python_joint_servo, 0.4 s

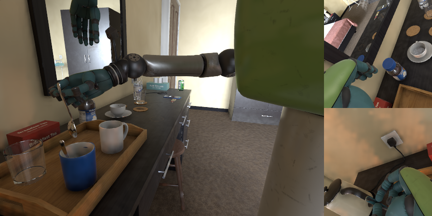R joints 62 -4 -85 76 109 -30 36, 359 337 240, -74 60 -30, 66 73 -18, 0, tips 17 35 106, 20 53 107, 7 44 68, -10 41 60, -22 40 55. L joints 77 49 -57 108 57 -94 53, 577 231 378, 0 0 -100, -100 -7 0, 96, tips 15 12 123, 21 -106 124, 4 -106 125, -13 -107 122, -28 -104 102. Camera -56 310 324, 84 -46 -28, -48 -88 3
right.servo_j([1.078, -0.067, -1.492, 1.329, 1.902, -0.519, 0.627])
right.gripper.move(0.000)
right.move_thumb(0.017, 0.035, 0.106)
right.move_index(0.020, 0.053, 0.107)
right.move_middle(0.007, 0.044, 0.068)
right.move_ring(-0.010, 0.041, 0.060)
right.move_little(-0.022, 0.040, 0.055)
left.servo_j([1.345, 0.852, -0.996, 1.885, 0.995, -1.634, 0.920])
left.gripper.move(0.096)
left.move_thumb(0.015, 0.012, 0.123)
left.move_index(0.021, -0.106, 0.124)
left.move_middle(0.004, -0.106, 0.125)
left.move_ring(-0.013, -0.107, 0.122)
left.move_little(-0.028, -0.104, 0.102)

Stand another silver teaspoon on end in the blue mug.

right.servo_j([0.976, -0.064, -1.474, 1.293, 1.903, -0.527, 0.518])
right.move_thumb(0.017, 0.039, 0.104)
right.move_index(0.020, 0.050, 0.106)
right.move_ring(-0.010, 0.041, 0.061)
right.move_little(-0.021, 0.040, 0.056)
